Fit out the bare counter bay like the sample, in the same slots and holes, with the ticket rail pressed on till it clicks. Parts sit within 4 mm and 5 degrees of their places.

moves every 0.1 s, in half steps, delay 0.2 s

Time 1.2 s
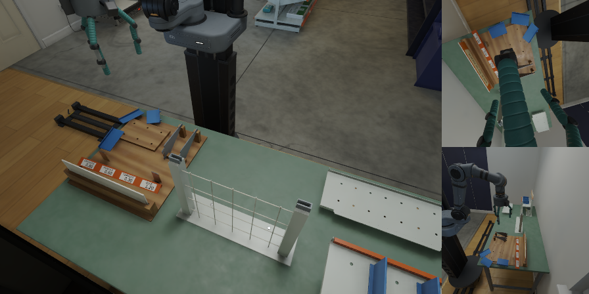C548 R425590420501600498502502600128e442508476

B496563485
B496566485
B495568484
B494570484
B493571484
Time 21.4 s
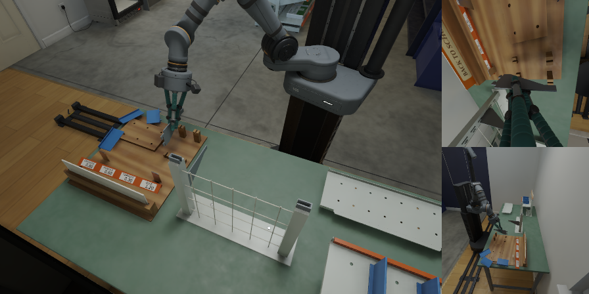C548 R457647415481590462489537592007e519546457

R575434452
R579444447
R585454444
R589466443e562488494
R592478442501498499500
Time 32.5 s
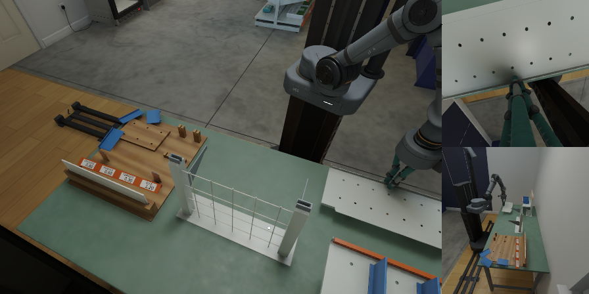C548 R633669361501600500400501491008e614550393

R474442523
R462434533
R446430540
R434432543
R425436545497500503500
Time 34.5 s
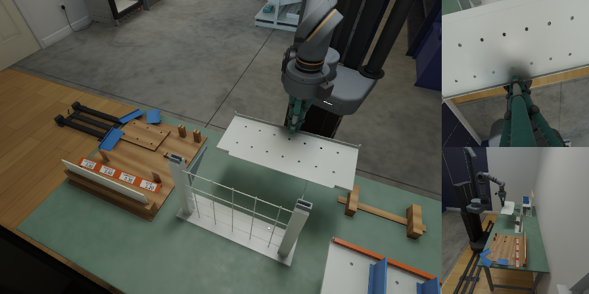C548 R547628385500600496400499491008e564536440

R420524466496502504500
R443528462
R466524467
R481518473
R493508483
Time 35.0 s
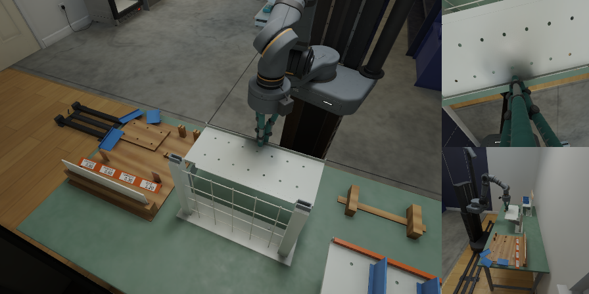C548 R527634377499600497400498492008e553539427

hold
hold
hold
hold
hold
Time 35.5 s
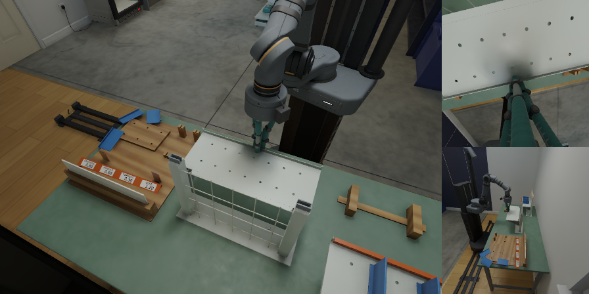C548 R526636375498600496400498492008e552539425

hold
R494500492496498502500
R488504484
R486504480497498503500
R490502481
R495506488
R497512495496500502500
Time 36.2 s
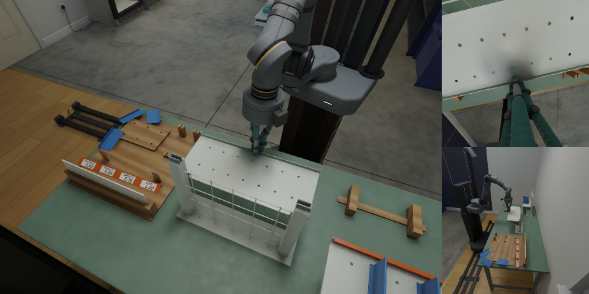C548 R524637371497600495400497491008e551541422

R500516500
R500512500
R500506500
hold
hold
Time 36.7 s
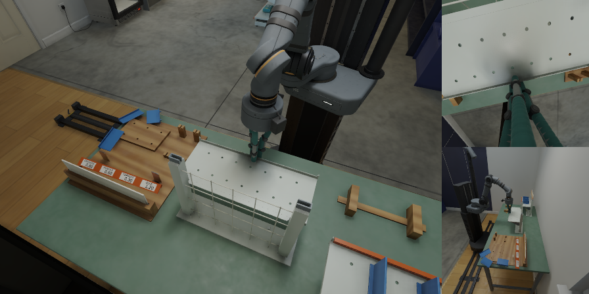C548 R524641370497600494401497491008e550541420

R500500500500500500520
hold
R500500500500500500500
hold
hold
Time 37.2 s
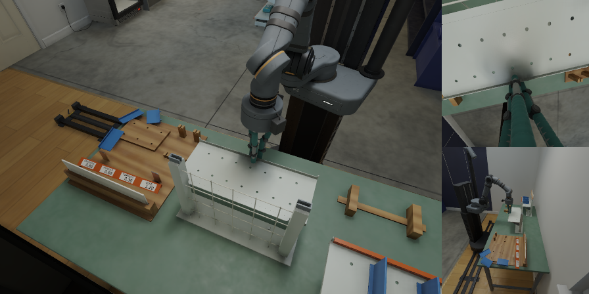C548 R524641370497600495400497491019e550541420

hold
R500490500
R501470501
R501456501
R500456503
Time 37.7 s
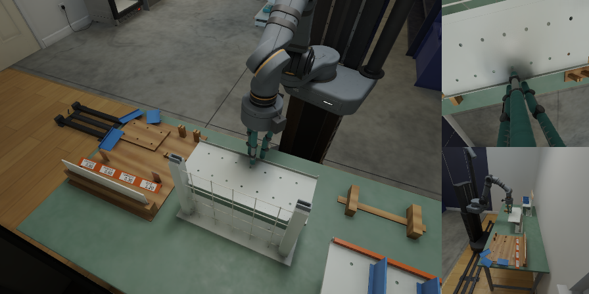C548 R524638370497600495400497491028e550541421

R501468501
hold
R500498500
hold
hold
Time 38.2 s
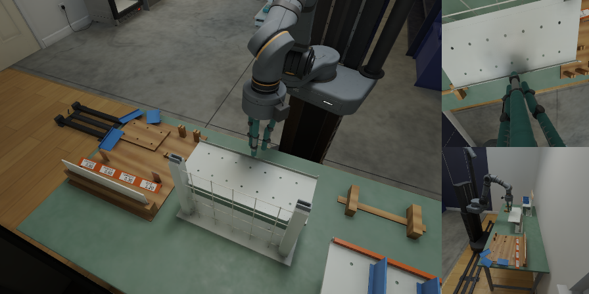C548 R524631371497600495401497491028e552540424

R497478503499508501500
R493454510497516503500
R480438525496524507500
R463434542495532512500
R447450557492534512500
R436470566492534512500
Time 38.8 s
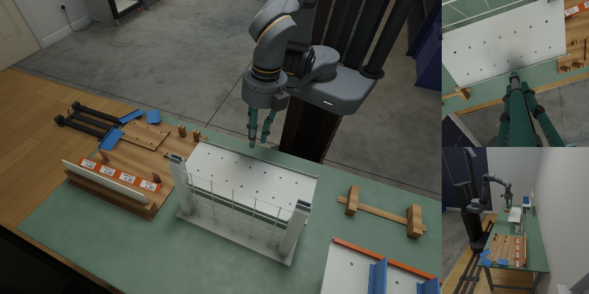C548 R522623373494600493400494502028e554538428

R430488572492534512500
R430500572491534513500
R430508572489532512500
R428512572488532511500
R426518574486534509500
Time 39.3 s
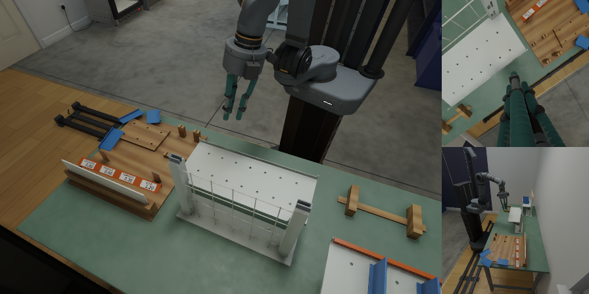C548 R505615391480597489407484534028e557536444

R426522574488534508500
R429524573488534505500
R429528573486534504500
R428532575486534501500
R426534574486534498500
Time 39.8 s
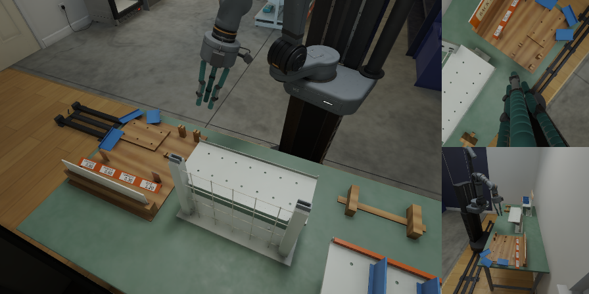C548 R485620411469594485424485563028e556536453

R429536571486534495500
R432538570487534494500
R433542569490534491500
R433544566489532488500
R434546565489532488500
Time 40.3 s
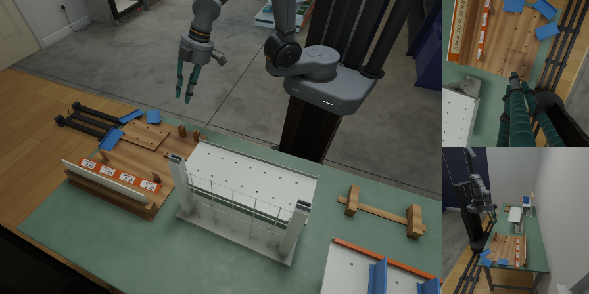C548 R466630431467593483448497586028e541537458

R438546563491532486500
R443548561492532485500
R442550558493532483500
R445554556493532483500
R446556554496532483500
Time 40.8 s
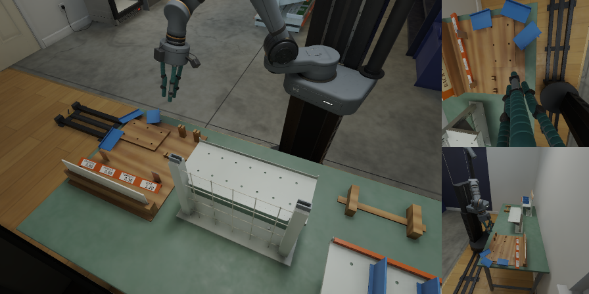C548 R448643449475595484477511597028e518545464

R449560551496532483500
R450564547498532485500
R454568542498532485500
R462568533498530487500
R473558521500524492500
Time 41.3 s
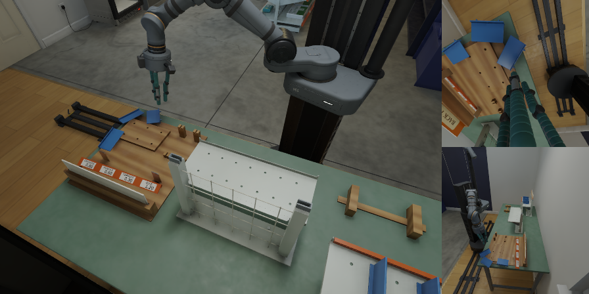C548 R434659463488598485510516598028e496563471

R484542509500516497500
R493520502500508500500
hold
hold
hold
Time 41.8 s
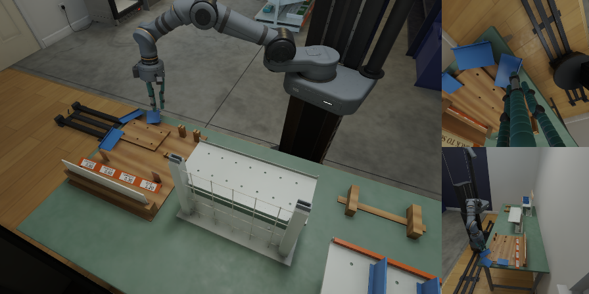C548 R428672469493599485530516594028e487579474

hold
R497522497501498499500
R497544495504498498500
R495548493
R497536495
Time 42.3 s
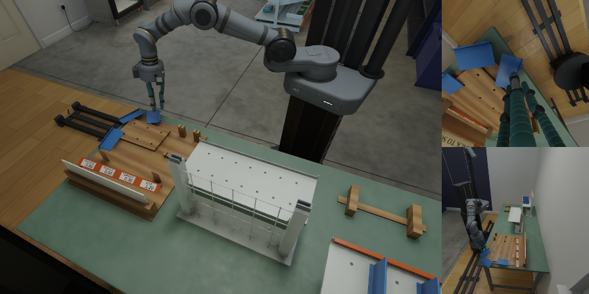C548 R427673469493599486530515594028e487580474

R499520499
hold
hold
hold
R500506500501500499490
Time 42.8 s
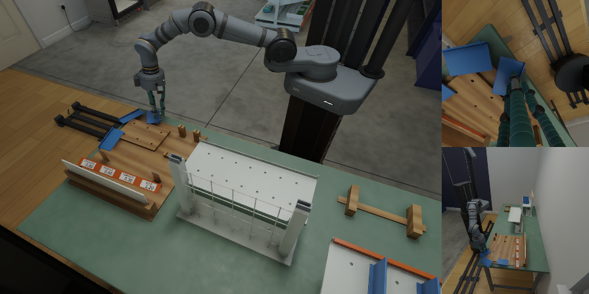C548 R427680467493599487529515595028e485584473

R500506500501500499490
R500506500501500499490
R500506500501500499474
hold
R501506501
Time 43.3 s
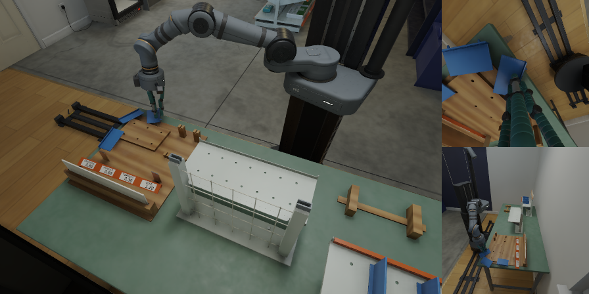C548 R426681467494599487529514595018e485585473

hold
hold
hold
hold
R499496501
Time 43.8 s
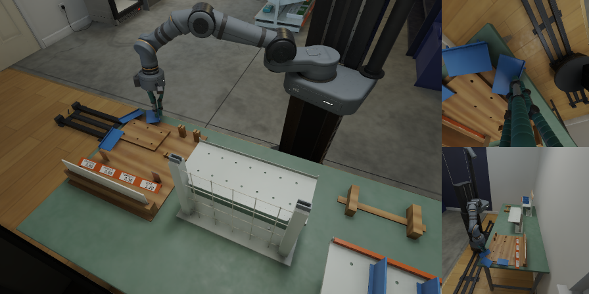C548 R427681467494599487529514595008e485585473

R499482501
R499472499
R501470499
R500480500
R500492500
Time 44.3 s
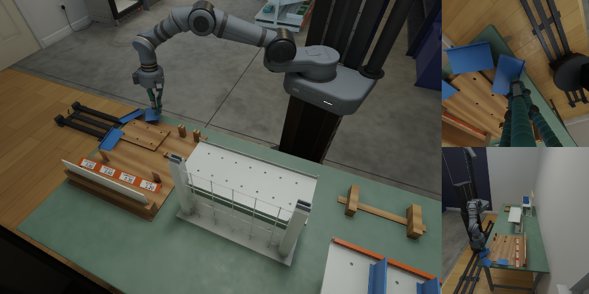C548 R426676467494599487529514595007e486583472

hold
hold
R504488496501492501500
R507476490501484501500
R514468478503476503500
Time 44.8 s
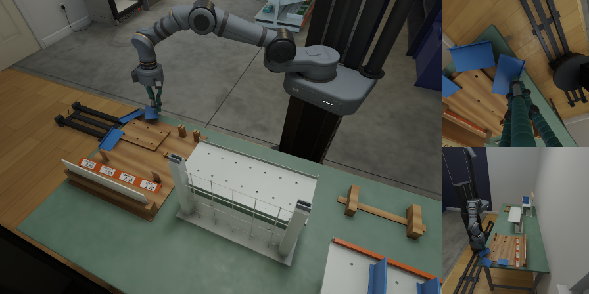C548 R427674467494599488527514595007e486581472

R521466470503470503500
R525466460503466503500
R529468459504464501500
R530472457504464501500
R530474454501466501500
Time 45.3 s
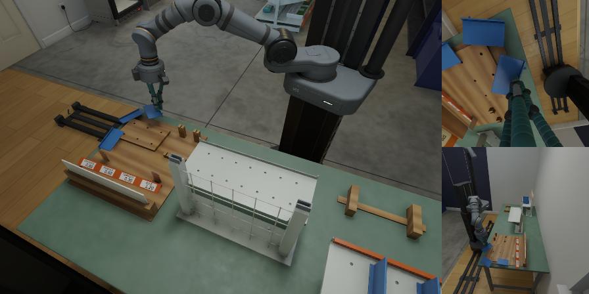C548 R432665459494599489499511599007e491571467

R531478453501466501500
R533482454503466500500
R533486451503464500500
R533490451501464501500
R533494451503466503500
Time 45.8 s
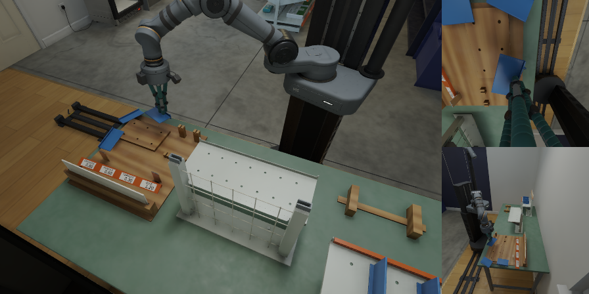C548 R440660447496599490470508595007e496564460

R534498450504466501500
R534504450503466500500
R533508451501466501500
R532506456501466501500
R529504459501470501500
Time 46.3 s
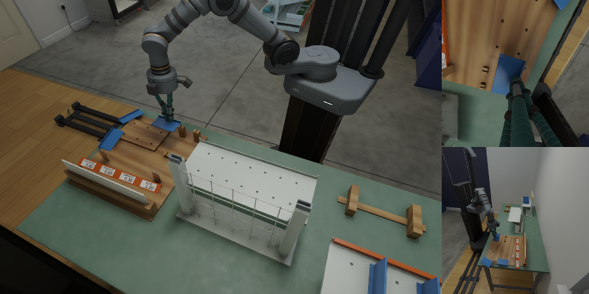C548 R450660432497600492437504578007e502559451

R522502466501476499500
R516500476501484499500
R507500490500492500500
R501498499
hold
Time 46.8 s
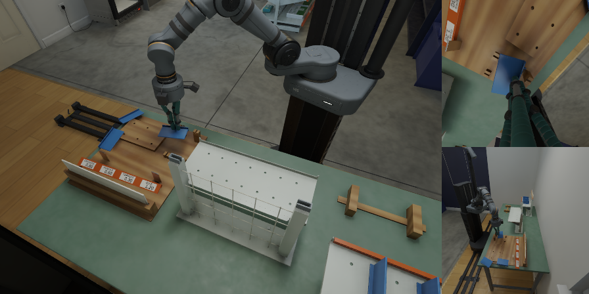C548 R455661425498600493423503564007e504558446

hold
hold
B501496504
B503489510
B505481517
B507473523
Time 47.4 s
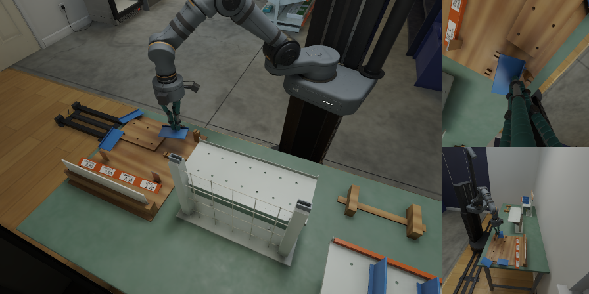C548 R455660424498600493423503564007e504558446

B508466530
B509459536
B510452542
B509446546
B508441550
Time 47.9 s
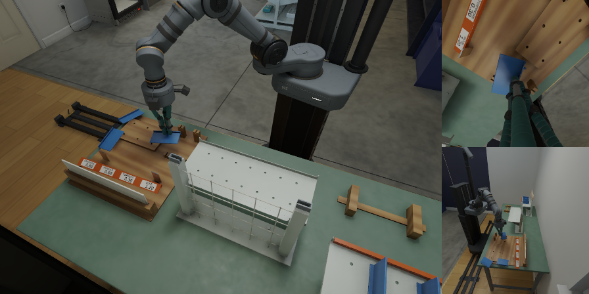C548 R445660416499600493416503555007e490558443

B506436553
B503433555
B501431557
B499430558
B495431558
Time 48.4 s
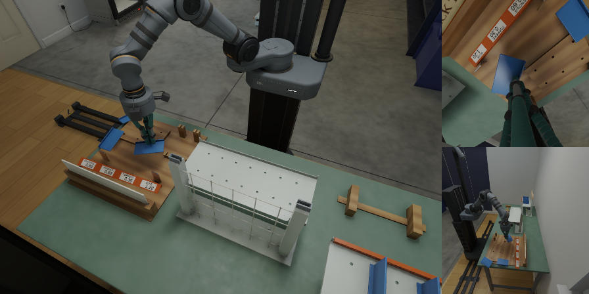C548 R433660406500600493408503539007e473558441

B492432557
B490435555
B487440551
B486445548
B486450544
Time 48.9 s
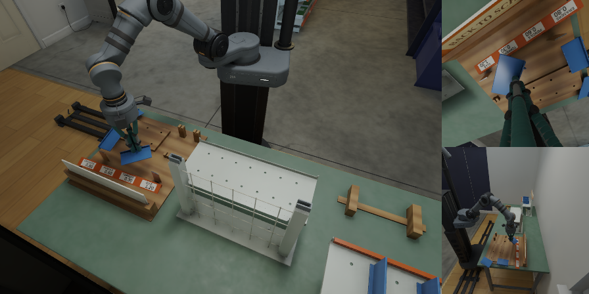C548 R422660397502600493402503518007e454558440

B486457539
B486464533
B488471527
B491478521
B494486514
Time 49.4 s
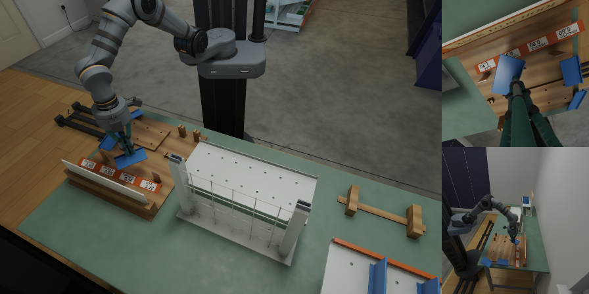C548 R417660394503600493400503501007e442558442

B497493507
hold
hold
hold
hold
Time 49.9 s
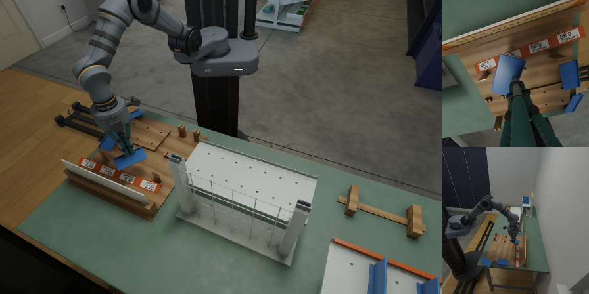C548 R417660394503600493400503498007e440558442

R503498500500498500500
R514494496500492500500
R525486493501482501500
R539476489500472503500
R547468486500466503500
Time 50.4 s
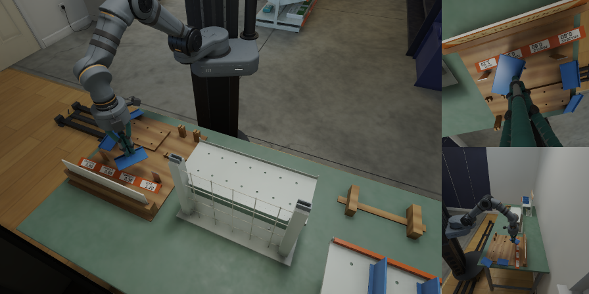C548 R419659393504600493400503493007e442557442

R549462487501464501500
R550458486501462501500
R549458487501462501500
R549458487501462501500
R549460487501462501500
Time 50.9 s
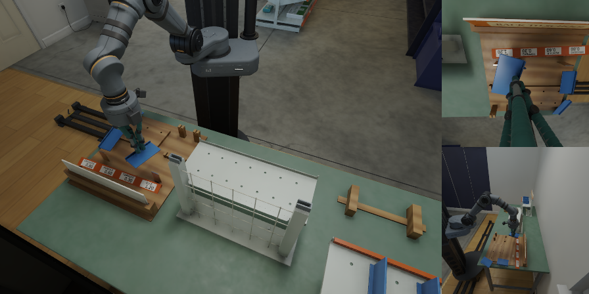C548 R430651390503600495406501465007e449553443

R550460486503462500500
R550462486503462500500
R550464486500462500500
R552464487500462500500
R555466487500462500500
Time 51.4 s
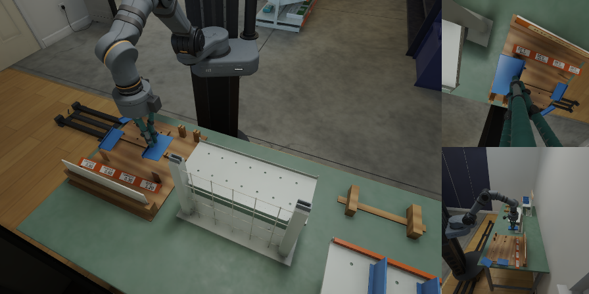C548 R445639386503600498428501431007e459551442

R557470484501462501500
R556472483503462500500
R557476484501462499500
R559480485501462499500
R561484485500464500500
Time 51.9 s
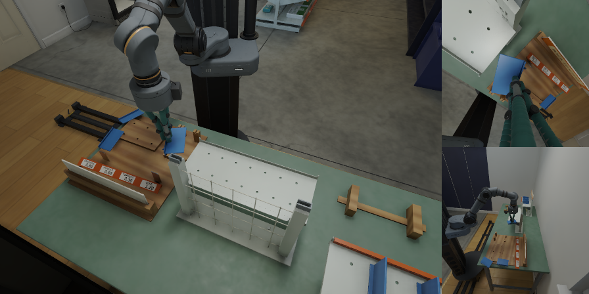C548 R460630382503600500457501410007e467551439

R561488482500464500500
R563490484501462499500
R563494484501462499500
R563498484501462499500
R564500482501462499500
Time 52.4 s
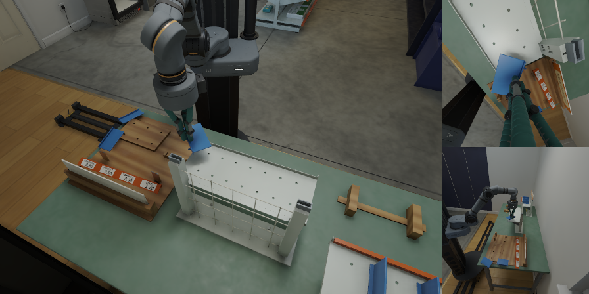C548 R476626378503600502488502401007e475553435

R561502482500462500500
R561506482500462500500
R563508484500462497500
R561510485500462497500
R556516486500464497500
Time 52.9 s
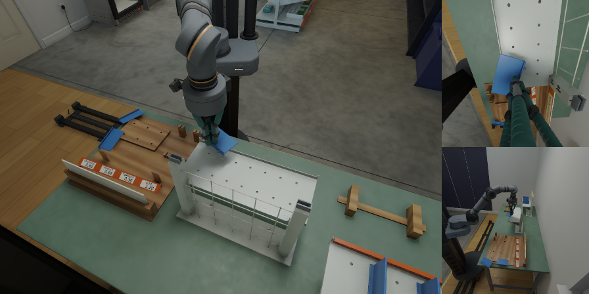C548 R493627374502600504525503403007e485557429

R547522486501468499500
R533524490501474499500
R518520495500482497500
R507510498
R500502500499498499500
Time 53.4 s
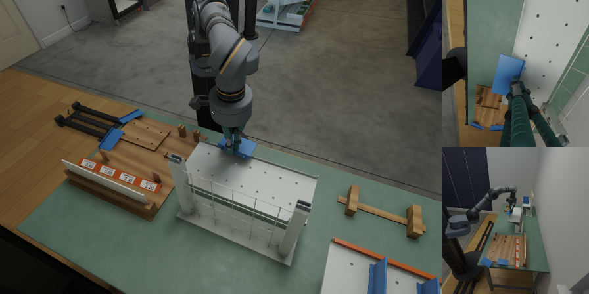C548 R507632370502600506556504417007e495564423

hold
hold
hold
R496510499503498503500
R493518496503496505500
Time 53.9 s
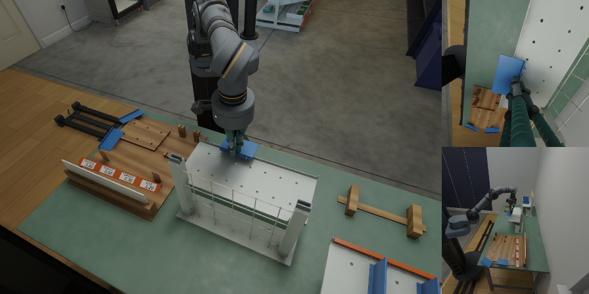C548 R508633370503600505557503418007e494564423

R493522493503496505500
R493518493504498504500
R496510496
R499504499500500500510
hold
